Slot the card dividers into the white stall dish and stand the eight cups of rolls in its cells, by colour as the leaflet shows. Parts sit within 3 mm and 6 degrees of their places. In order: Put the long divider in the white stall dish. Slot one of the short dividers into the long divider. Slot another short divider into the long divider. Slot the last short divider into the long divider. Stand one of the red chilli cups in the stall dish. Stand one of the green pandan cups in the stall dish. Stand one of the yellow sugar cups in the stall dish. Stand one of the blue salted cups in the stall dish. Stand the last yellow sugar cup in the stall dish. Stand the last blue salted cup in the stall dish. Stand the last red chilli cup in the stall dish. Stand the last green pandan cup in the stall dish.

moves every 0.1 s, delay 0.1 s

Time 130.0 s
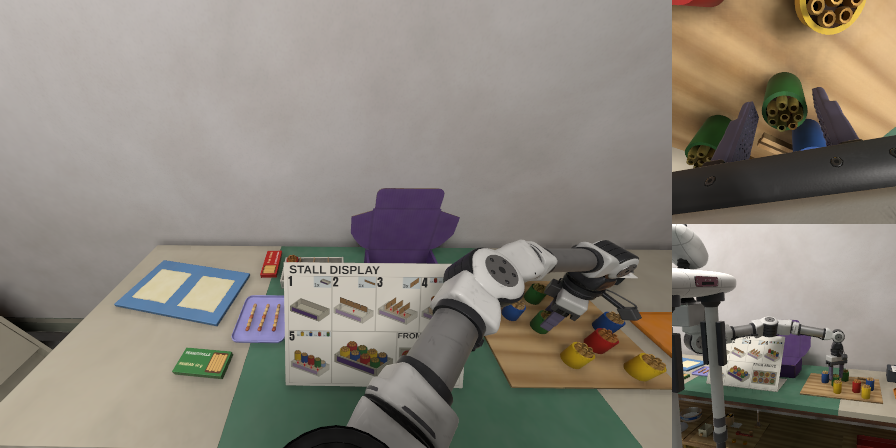C535 R647641339500600500427500431055e561572314

R500500500500500500481
hold
R500500500
hold
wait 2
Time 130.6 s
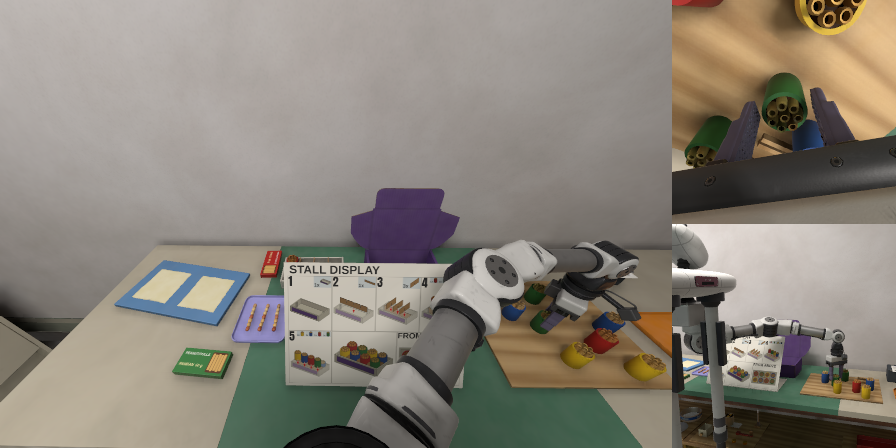C535 R647641339500600500427500431041e561572314

hold
hold
R500500500500500500495
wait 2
R500492500
R500483500499500501500
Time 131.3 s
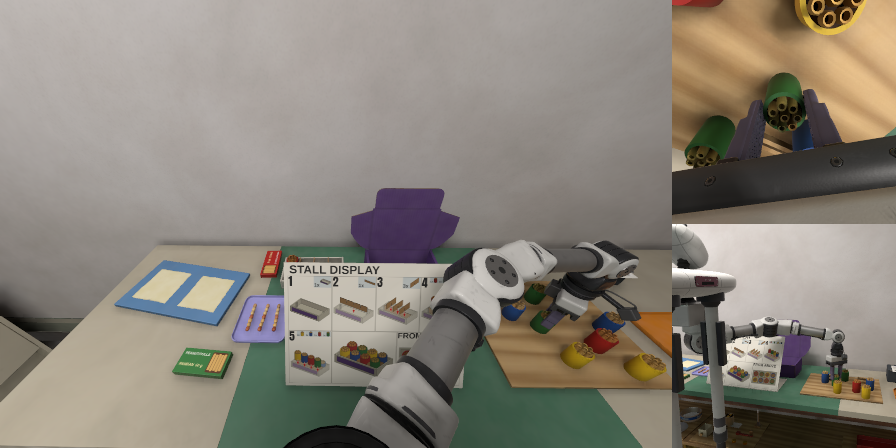C535 R647640339500600500427500431038e561571314

R500470501
R500462501
R495459502
R487463503
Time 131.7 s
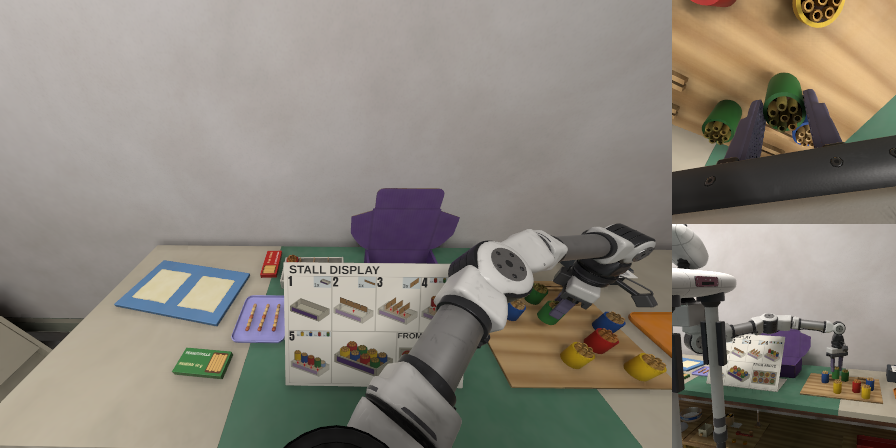C535 R646626339500600499427499431038e560565313

R472472509500504500500
R458480514500510500500
R449489517499519500500
R446495517499526500500
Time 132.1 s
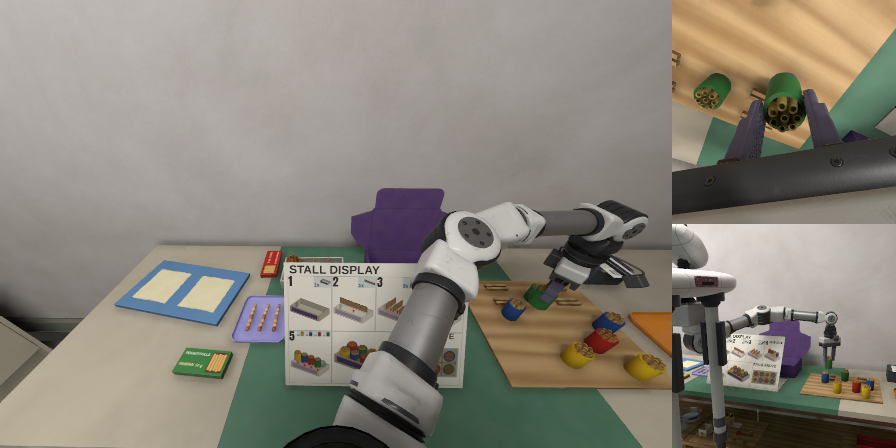C535 R631617344500600500419500442038e544555323

R445499517499529500500
R444500517499529500500
R444500517499529500500
R445500517499530500500
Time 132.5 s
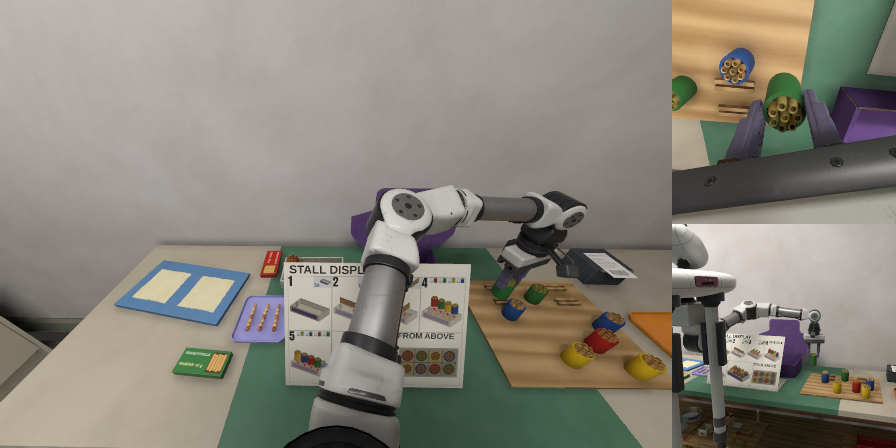C535 R608617351500600500402500480038e521552332

R446500517499530500500
R445500517499529500500
R445500517500529500500
R445500517500529500500
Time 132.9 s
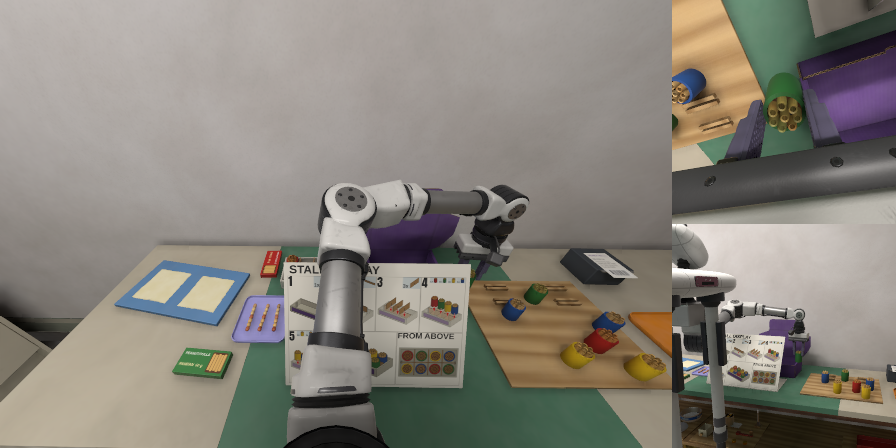C535 R586617359500600500402500522038e499552334

R446500517500529500500
R446500517499529500500
R446500517499529500500
R445500517500529500500
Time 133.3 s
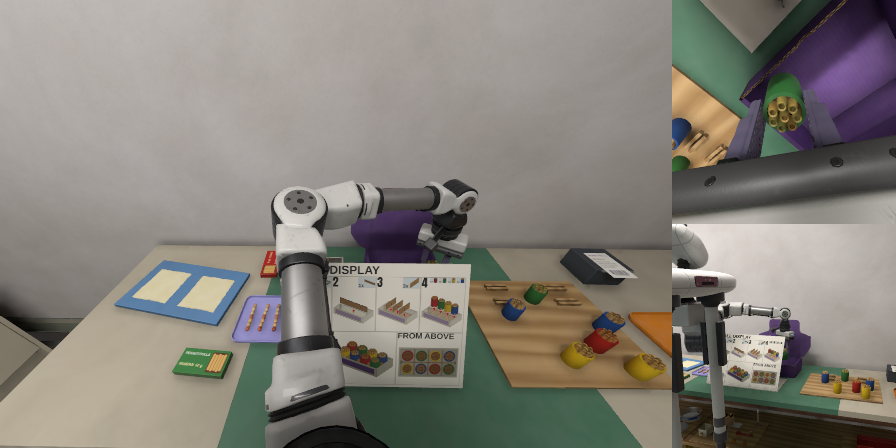C535 R563617366500600499420501559038e480553333

R445500517500529500500
R446500517500529500500
R446500517500530500500
R446501517500530500500
